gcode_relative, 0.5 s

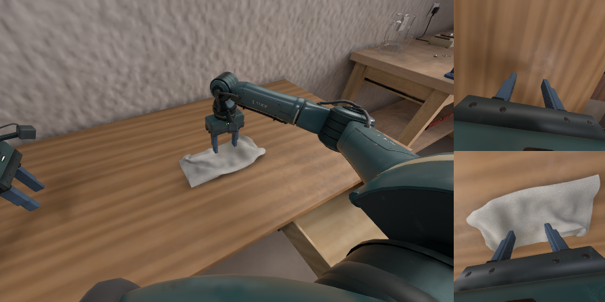R 541 -273 859, 1 0 -100, 1 100 0, 61. L 546 223 913, -6 -15 -99, -100 0 6, 51. Base. Head -29 43. Camera 102 -40 1298, 64 -35 -68, -48 -88 0

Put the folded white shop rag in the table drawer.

T1 G91 G1 X0.3 Y1.1 Z-29.5 A-0.3 B-0.2 C0.0 S60.7
